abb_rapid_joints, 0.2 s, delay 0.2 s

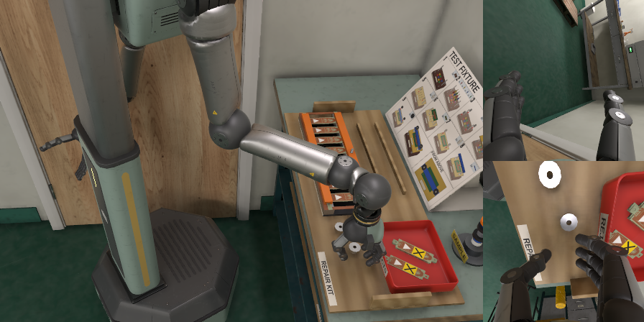R joints 3 4 59 90 22 -92 -53, 270 -611 837, 4 -3 -100, 89 -46 5, 38, tips 0 -29 145, 23 27 147, 0 27 147, -23 27 147. L joints 5 -6 120 33 58 4 -150, -218 253 655, -87 -17 -47, -50 39 77, 126, tips 0 76 145, 23 -74 147, 0 -74 147, -23 -74 147. Torso joints 903. Base. Camera -353 -1021 1845, 39 58 -71, 85 -53 3
T_ROB_R: MoveAbsJ [2.6,3.9,58.6,89.8,21.9,-92.1,-53.2], vmax, fine, tool0;
T_ROB_R: g_MoveTo 38.4;
T_ROB_R: Set_thumb [0.0,-28.8,145.0];
T_ROB_R: Set_index [23.0,27.4,147.1];
T_ROB_R: Set_middle [0.0,27.2,146.9];
T_ROB_R: Set_ring [-23.0,27.2,146.8];
T_ROB_L: MoveAbsJ [5.4,-5.8,120.1,33.0,58.4,4.0,-150.2], vmax, fine, tool0;
T_ROB_L: g_MoveTo 126.1;
T_ROB_L: Set_thumb [0.0,75.7,144.9];
T_ROB_L: Set_index [23.0,-74.1,146.5];
T_ROB_L: Set_middle [0.0,-74.1,146.5];
T_ROB_L: Set_ring [-23.0,-74.1,146.5];
Set_torso [902.9];
Set_base [0.0,0.0,0.0];

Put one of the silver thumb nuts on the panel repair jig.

T_ROB_R: MoveAbsJ [1.6,2.3,51.9,91.8,24.0,-92.2,-48.5], vmax, fine, tool0;
T_ROB_R: g_MoveTo 38.6;
T_ROB_R: Set_thumb [0.0,-29.5,144.9];
T_ROB_R: Set_index [23.0,26.7,147.1];
T_ROB_R: Set_middle [0.0,26.6,146.8];
T_ROB_R: Set_ring [-23.0,27.3,146.7];
Set_base [-0.1,0.0,0.0];
